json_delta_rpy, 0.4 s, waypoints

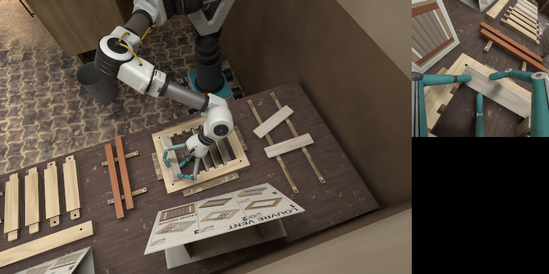R 662 -356 37, 8 -68 -73, -100 -5 -6, 46, tips 0 -29 178, 27 13 180, -26 13 180. Base. Camera 1004 -292 930, -44 10 -89, 32 95 -5

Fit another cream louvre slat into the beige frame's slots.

{"arm": {"position": {"x": 0.4, "y": 9.7, "z": 11.0}, "grip": 0.32, "thumb": {"thumb_x": 0.0, "thumb_y": -8.2, "thumb_z": 7.2}, "index": {"index_x": 3.7, "index_y": 4.4, "index_z": 6.2}, "middle": {"middle_x": -5.3, "middle_y": 5.4, "middle_z": 6.4}}, "base": {"forward": -0.1, "left": -0.1, "turn_left": 0.0}}
